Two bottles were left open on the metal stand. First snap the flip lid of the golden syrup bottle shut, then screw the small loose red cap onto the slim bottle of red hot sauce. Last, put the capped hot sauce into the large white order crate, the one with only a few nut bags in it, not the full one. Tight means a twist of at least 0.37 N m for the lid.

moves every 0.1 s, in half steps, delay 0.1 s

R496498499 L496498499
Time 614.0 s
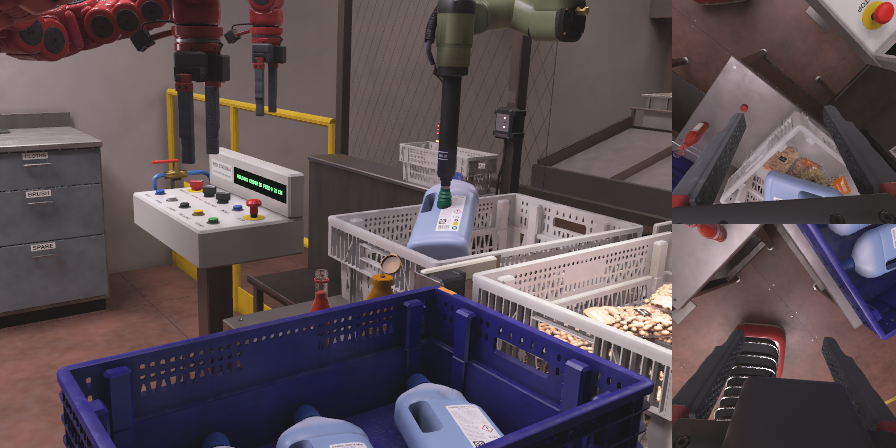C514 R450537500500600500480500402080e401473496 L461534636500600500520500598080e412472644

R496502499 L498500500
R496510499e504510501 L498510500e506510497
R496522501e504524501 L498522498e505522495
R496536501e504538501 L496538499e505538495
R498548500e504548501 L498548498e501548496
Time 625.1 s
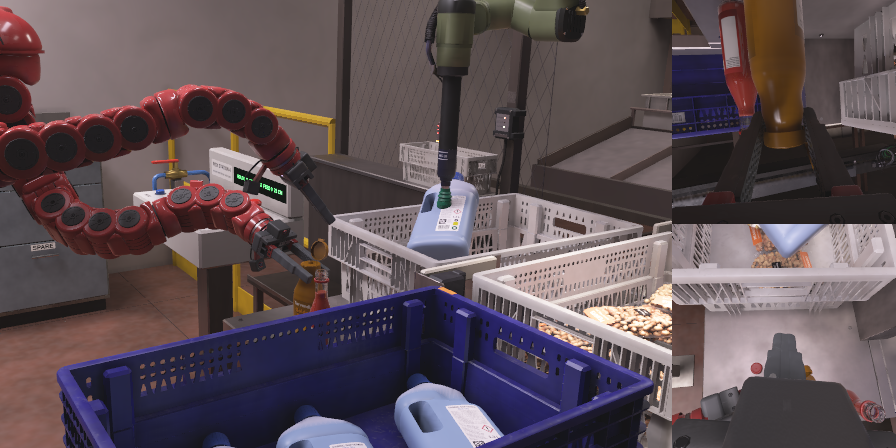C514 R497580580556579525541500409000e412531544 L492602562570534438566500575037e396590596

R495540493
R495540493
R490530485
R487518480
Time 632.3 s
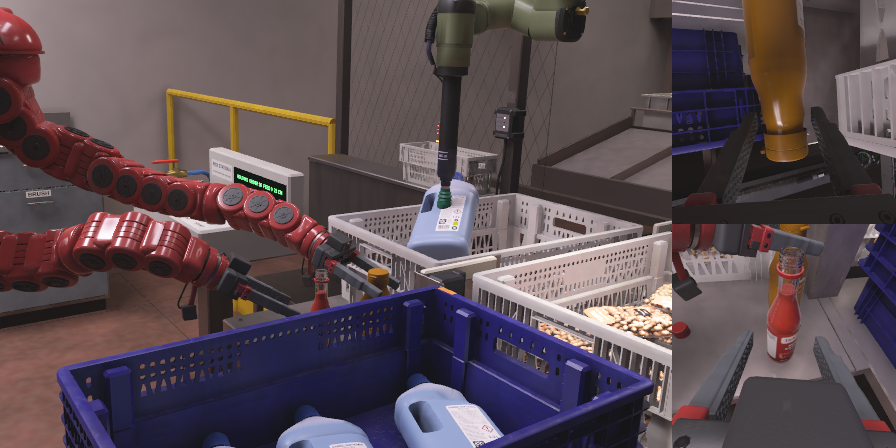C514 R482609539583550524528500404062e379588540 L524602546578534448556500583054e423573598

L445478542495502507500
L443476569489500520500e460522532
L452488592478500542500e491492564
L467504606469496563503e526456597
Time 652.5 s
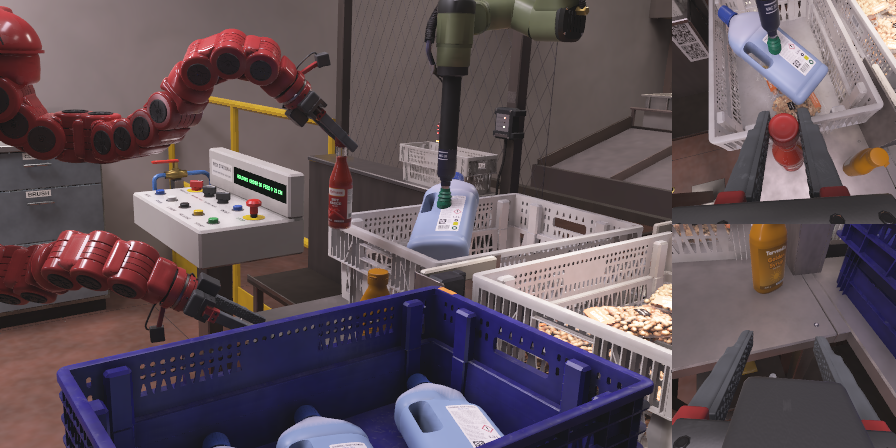C514 R471615529584550520523500403062e371595539 L508543595568567529539501408027e421527585

Re504500497 L579496555500528498500e540466579
L562512538500522498500e528482555
L539516519498516498500e519494534
L517510506
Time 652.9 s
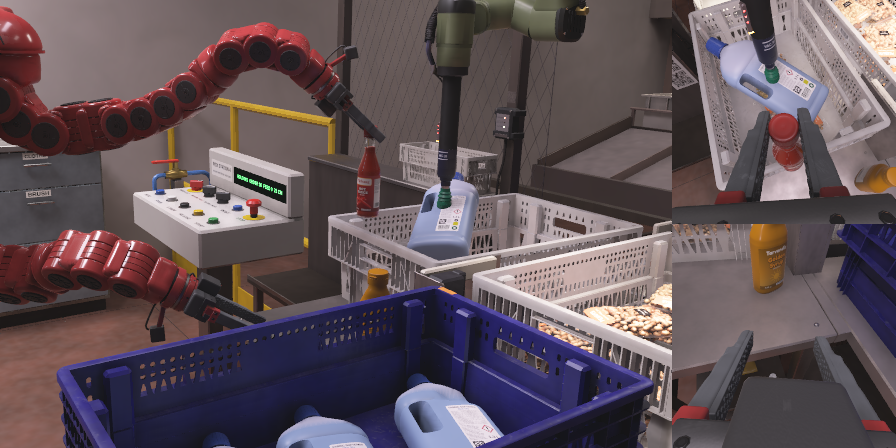C514 R471615529584550520523500403062e371595539 L522542605572567519525500403027e428518600

hold
L498496498
hold
hold
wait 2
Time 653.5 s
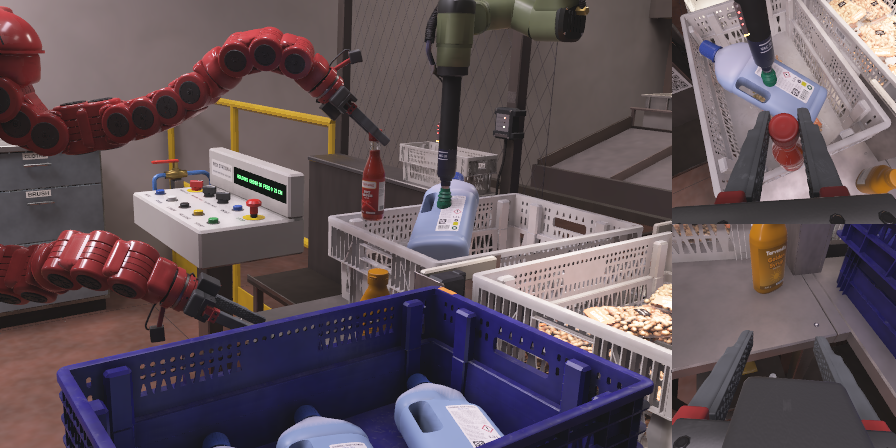C514 R471615529584550520523500403062e371595539 L524543605573567516522500403027e429518602

L495494497
hold
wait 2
L500490516
L505490538
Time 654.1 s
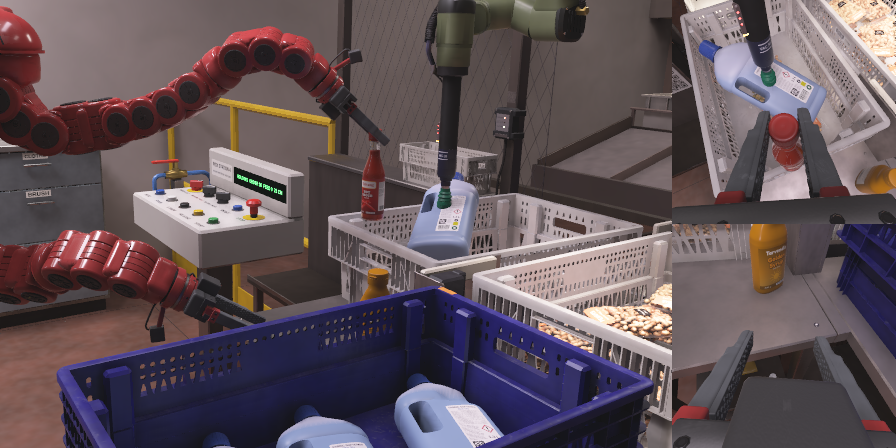C514 R471615529584550520523500403062e371595539 L524543605573567516522500403027e429518602

L512502569
L514528587
L511564593
L507594590
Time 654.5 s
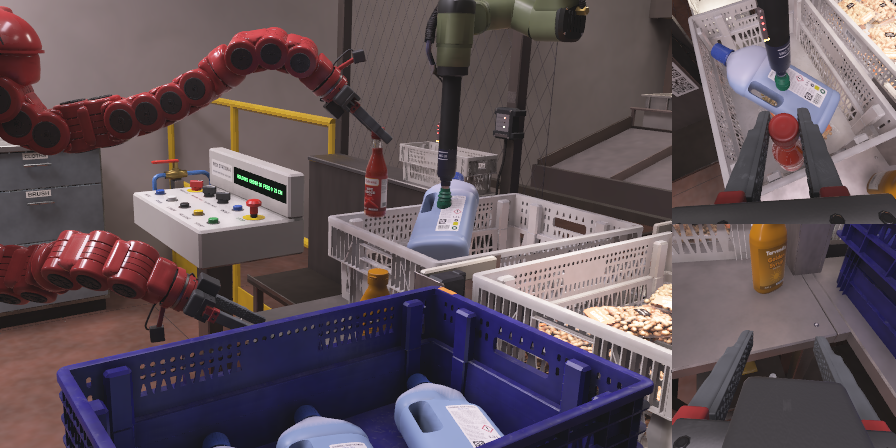C514 R471615529584550520523500403062e371595539 L526544615572567516522500403027e430518609

Re504500497 L500620573e498602555
L498632555e488588556
L494634531e480564545
R496496501 L494626513e481534539
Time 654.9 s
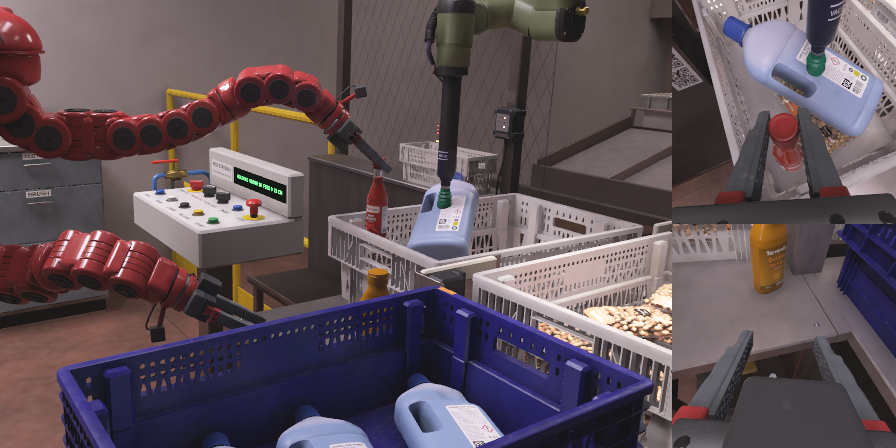C514 R471615529584550520523500403062e371595539 L527565629572567517523500403027e430535620

Re502498500 L494612501e489516524
R498498498 L494592499
L494566499
L495544497
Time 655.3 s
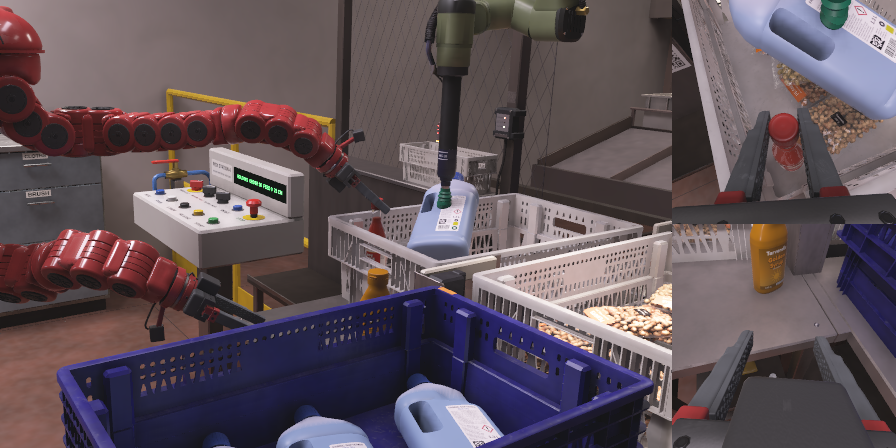C514 R471615529584550520523500403062e371594539 L527587631573567517523500403027e427541625

L494526499
L496512499
hold
hold
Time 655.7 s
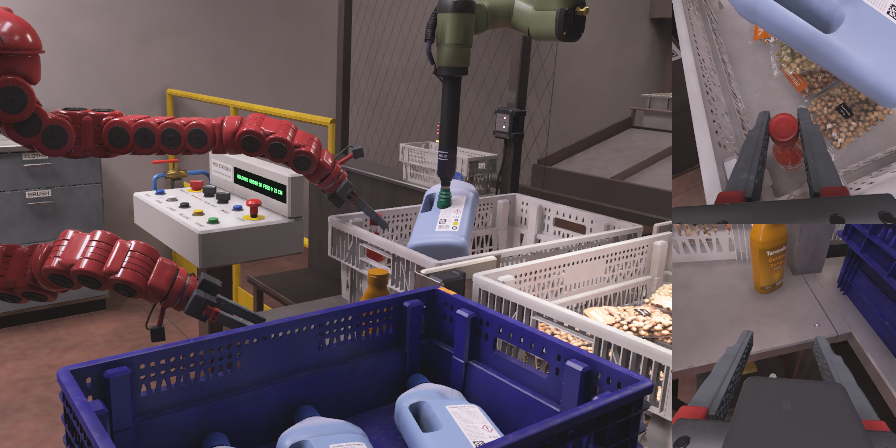C514 R471615529584550520523500403062e371594539 L527594631573567516522500403027e427544625

R498498500
hold
hold
L498500498500500500529
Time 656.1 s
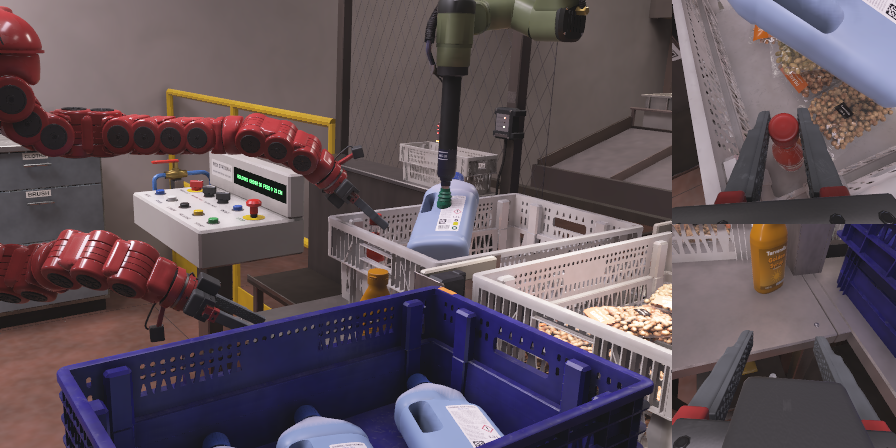C514 R471615529584550520523500403062e371594539 L527594631573567517522500403027e427544625

hold
hold
hold
hold
hold
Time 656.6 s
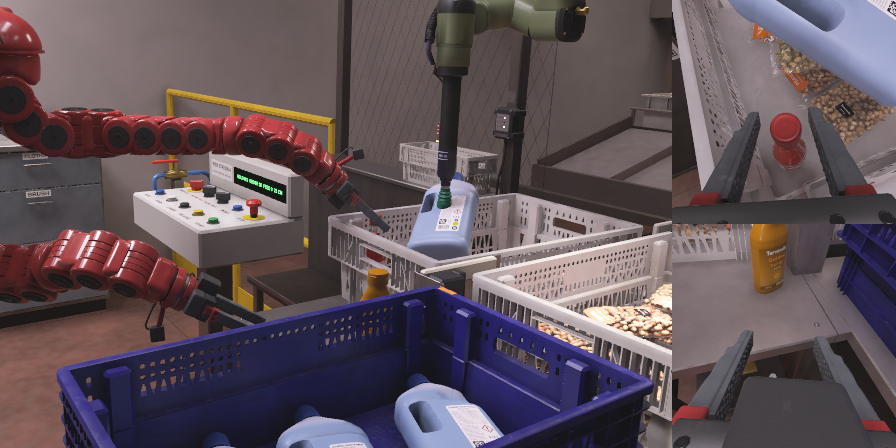C514 R471615529584550520523500403062e371594539 L527594631572567517522500403056e427544625

L494492499
R498498498e502500498 L488486498e494484503
Re504500497 L477476495e487478508
L459456494
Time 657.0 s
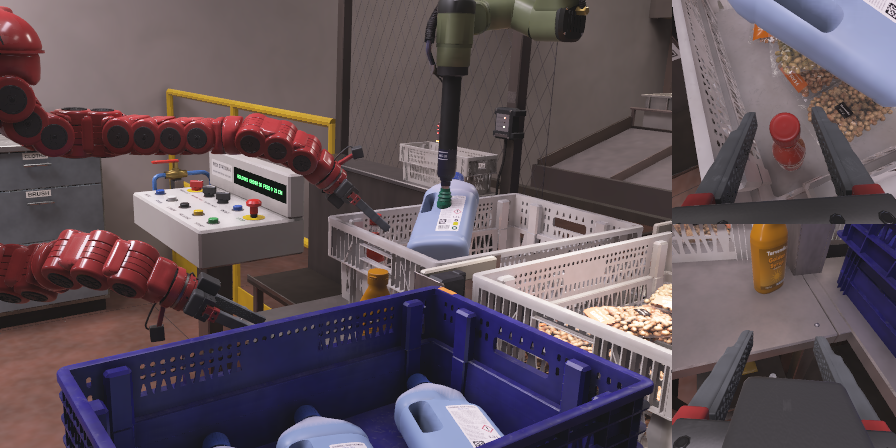C514 R471615529584550520523500403062e371594539 L527594631573567516522500403056e427544625

L444442488
L448444487
L460460490
L473472492
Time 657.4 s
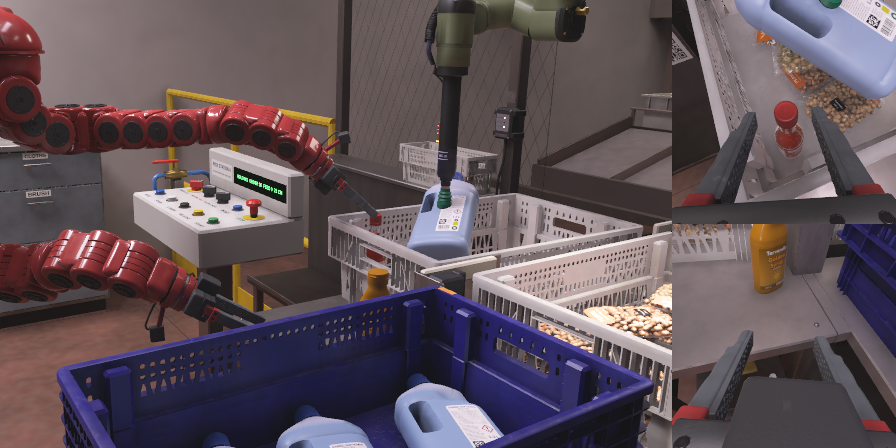C514 R471615529584550520523500403062e371594539 L519585629573566517522500403056e419540627

Re502502498 L478472489500502500500e487508494
L480468485e490538475
L475474493500500500500e495554464
L474478500e493546463
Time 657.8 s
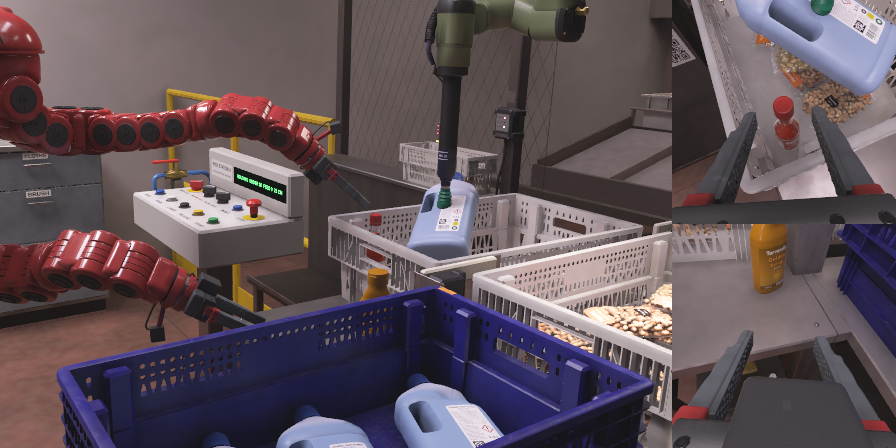C514 R471615529584550520523500403062e371595539 L515580627573566516521500402056e416541627

L470476500e490530461
L467464493e493520452
L471466494e496514456
hold
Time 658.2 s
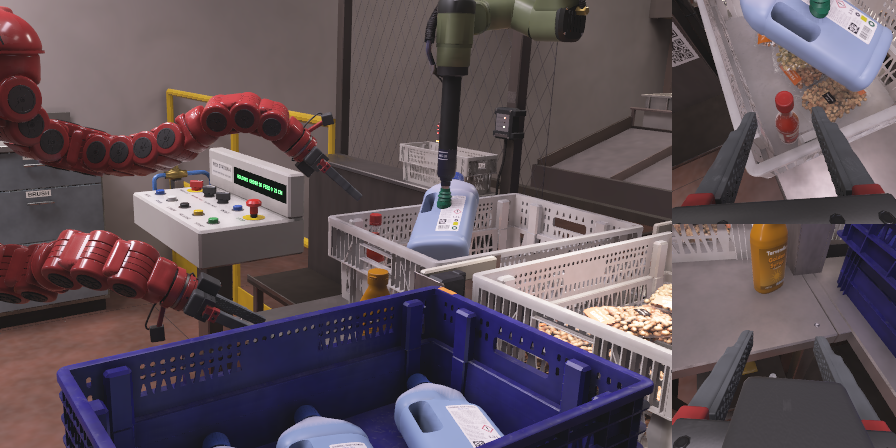C514 R471615529584550520523500403062e371595539 L510575627573566516522499402056e413548619

hold
hold
hold
L496496499
